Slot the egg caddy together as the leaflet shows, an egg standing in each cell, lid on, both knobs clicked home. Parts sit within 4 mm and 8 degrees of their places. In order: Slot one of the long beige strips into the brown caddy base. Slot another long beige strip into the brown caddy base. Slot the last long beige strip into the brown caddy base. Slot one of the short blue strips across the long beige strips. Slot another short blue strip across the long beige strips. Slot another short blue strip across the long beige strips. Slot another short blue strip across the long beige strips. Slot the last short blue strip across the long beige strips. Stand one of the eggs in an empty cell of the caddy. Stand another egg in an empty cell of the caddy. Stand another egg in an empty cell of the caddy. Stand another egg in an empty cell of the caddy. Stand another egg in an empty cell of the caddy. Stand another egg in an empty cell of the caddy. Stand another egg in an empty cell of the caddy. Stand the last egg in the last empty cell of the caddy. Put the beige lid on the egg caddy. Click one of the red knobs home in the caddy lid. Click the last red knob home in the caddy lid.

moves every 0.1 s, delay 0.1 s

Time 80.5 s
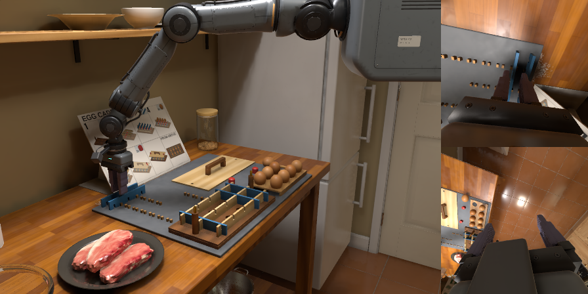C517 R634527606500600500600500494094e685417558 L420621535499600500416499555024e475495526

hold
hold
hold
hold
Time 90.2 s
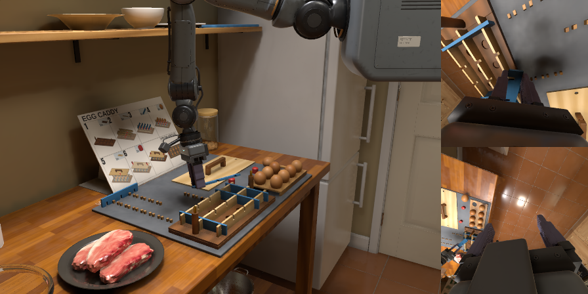C517 R634527605500600500600500494094e685418557 L484614525515598488466516593029e478470522

L499501497507517501500
L499502496506517501500
L499502497506517502500
L499502497507517502500
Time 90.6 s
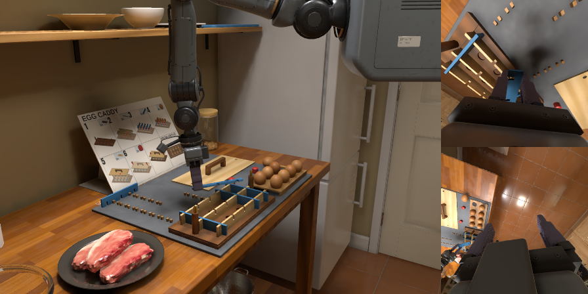C517 R634527605500600500600500494094e685418557 L483614524511599495492506599029e478469522

L499502497507517501500
L498503497507517501500
L498503497507517501500
L499503497507517501500
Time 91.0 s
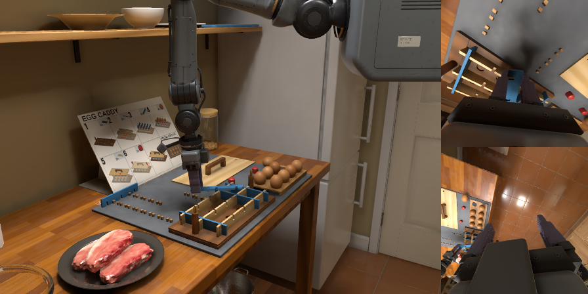C517 R634527605500600500600500494094e685418557 L482615523509600503518496598029e478470522

L499504497507518501500
L499505497506517501500
L499504497506516501500
L500503498506514501500
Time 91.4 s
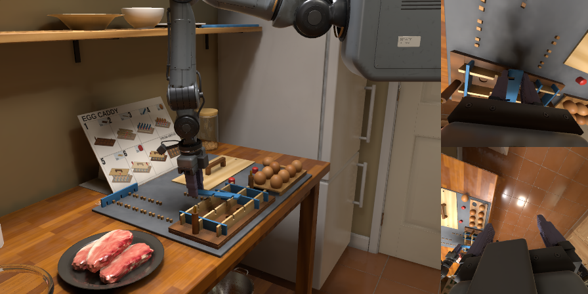C517 R634527605500600500600500494094e685418557 L482617521509599509540488591029e477472523

L500502498504510501500
L499501499
L499501500500501500500
L500500500
